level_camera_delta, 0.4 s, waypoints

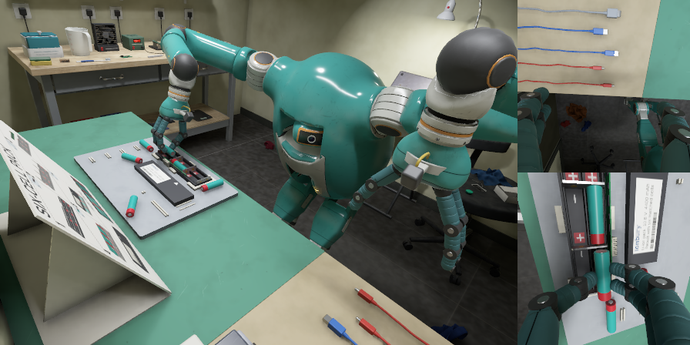R -229 447 829, -21 96 -20, -69 -28 -67, 13, tips 0 -16 145, 12 14 147, -12 14 147. L 240 287 347, 0 100 0, -69 0 72, 126, tips 0 75 145, 12 -74 147, -12 -74 147. Base. Camera 1324, 5 52 85, 99 -10 0

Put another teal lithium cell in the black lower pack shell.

R500504500500502501487t500509497i500492497m500495498 L500500500
